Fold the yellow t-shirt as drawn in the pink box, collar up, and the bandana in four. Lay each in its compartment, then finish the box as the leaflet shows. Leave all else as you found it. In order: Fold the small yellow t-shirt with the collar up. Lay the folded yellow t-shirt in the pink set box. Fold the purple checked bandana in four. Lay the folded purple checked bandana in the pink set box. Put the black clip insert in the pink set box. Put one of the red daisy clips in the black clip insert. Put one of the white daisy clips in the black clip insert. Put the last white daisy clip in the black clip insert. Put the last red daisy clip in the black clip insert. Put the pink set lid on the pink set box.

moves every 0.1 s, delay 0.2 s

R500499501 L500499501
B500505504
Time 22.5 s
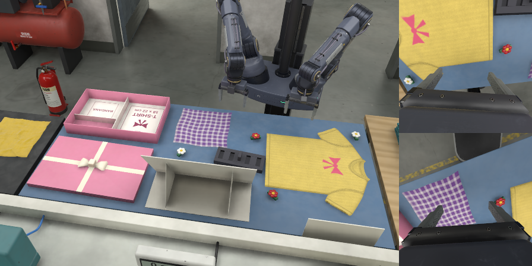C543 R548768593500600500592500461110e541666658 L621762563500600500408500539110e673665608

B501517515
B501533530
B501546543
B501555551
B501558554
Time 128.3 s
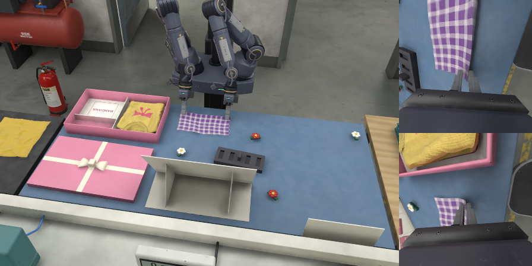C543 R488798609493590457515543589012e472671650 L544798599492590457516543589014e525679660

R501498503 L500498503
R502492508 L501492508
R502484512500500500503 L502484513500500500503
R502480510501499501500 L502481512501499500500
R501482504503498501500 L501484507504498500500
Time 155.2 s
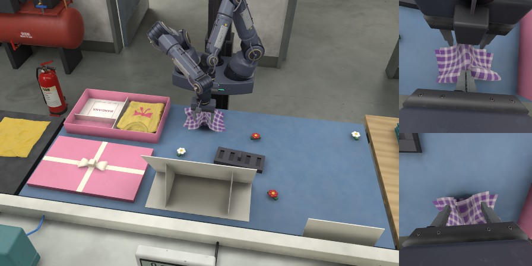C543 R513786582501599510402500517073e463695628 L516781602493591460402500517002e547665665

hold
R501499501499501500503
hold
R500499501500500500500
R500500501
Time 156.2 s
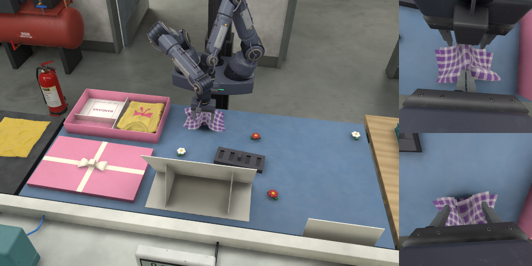C543 R513786583501599510401500517076e463695628 L516781602493592460401500517002e547665665

R500502500502500500500 L500499499507500499500
R501502501502500499500 L500499499508500499500
R500502501503500499500 L500499500508500499500
R500502501503500499500 L500500500509500499500
R501502501503500500500 L500499499509500498500
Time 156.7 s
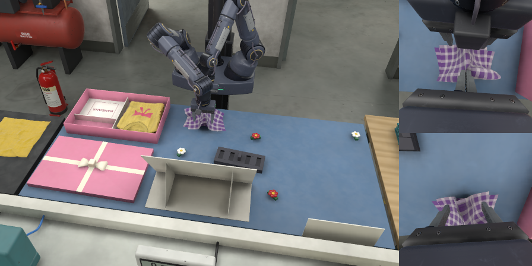C543 R513787583502599513401500517076e463696627 L516781602495595471401499516002e551665658

R501501501502500500500 L500499499508500498500
R500501501502500500500 L500499500508500499500
R500501501502500499500 L500500501506500499500
L500499500505500500500
R500500501501500500500
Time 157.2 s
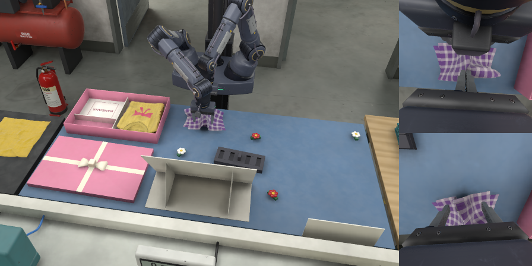C543 R513788583503598518401500517076e464698625 L516781601497599485401500516002e555666650

hold
hold
hold
R500497500 L501497501
R500494499501500500500 L501495501
R500491498503500499500 L500492500499500499500
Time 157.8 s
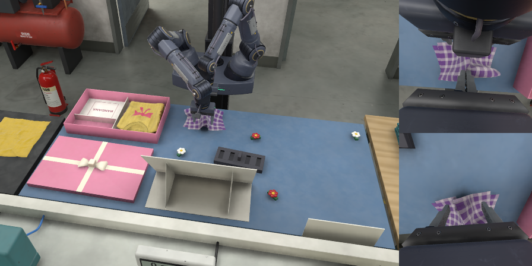C543 R513789583503598520401500517076e464699625 L516781601497599488401499516002e556667648

R500489497504500499500 L500489500
R499488496504500499500 L500487501
R500487496504500499500 L500487501
R500487496505500499500 L500487500
R499487496505500500500 L500487500
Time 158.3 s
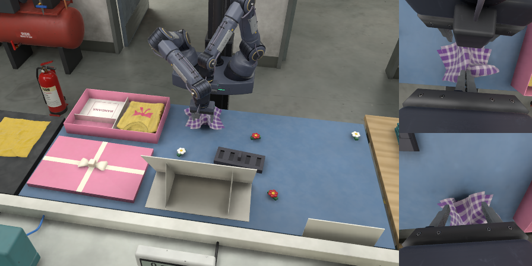C543 R513784581505597525401500517076e464700624 L516776601498599488401500516002e557665650

R499487496504500500500 L501487500499501500500
R499487496504500499500 L501487501
R500487495504500499500 L500487501
R500487495505500499500 L500487501
R500486495505500499500 L500487500
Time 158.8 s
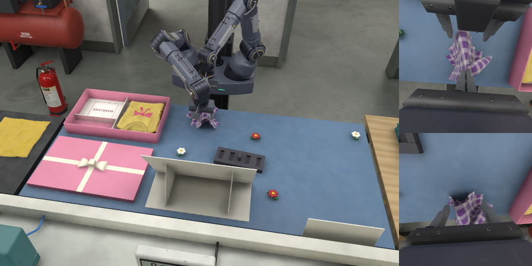C543 R512777578506594533401500517076e466702623 L516770601498599487401500517002e561663652

R499487496504500499500 L500487500
R499488497504500500500 L500488500
R499488497504500500500 L500488501499500500500
R500490497503500500500 L500490501
R500493498502500499500 L500493501
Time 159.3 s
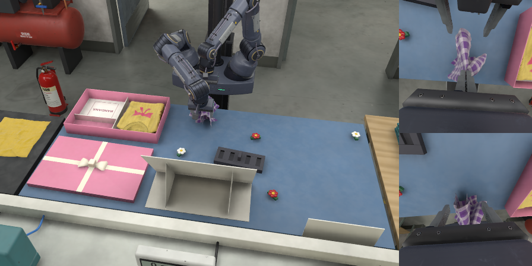C543 R512771575507591540401500517076e470706620 L516764600498599487401500517002e564662654

R500496500 L500496500
hold
L500499501
hold
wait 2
R498498496498501501500 L500499501500501500500
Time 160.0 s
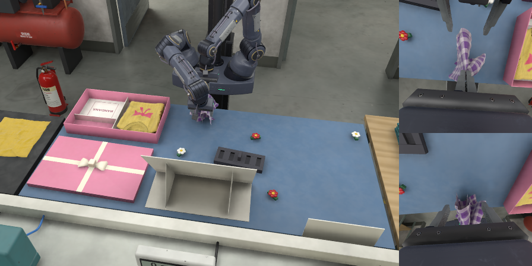C543 R512769574508590542401500517076e472707619 L516761600498599486401500517002e565662655

R496496491496503502500 L501497502500502499500
R493493486493505503500 L502495502500504499500
R491492484492506503500 L502494502500505499500
R490491486492507502500 L502494502500506500500
R490492490493508501500 L502494501500507499500
R488491496495510501500 L503494501500508499500
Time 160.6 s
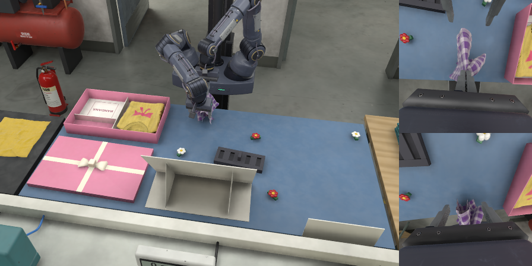C543 R509766569507594535403499523076e473706620 L516760600498599486402501522002e566661655

R487492500497510500500 L503493500500508498500
R486492502497511499500 L504493499500509498500
R484492502498511498500 L503493499500509498500
R484491503499512497500 L503493499500509497500
R483492503499512497500 L503493498500510497500
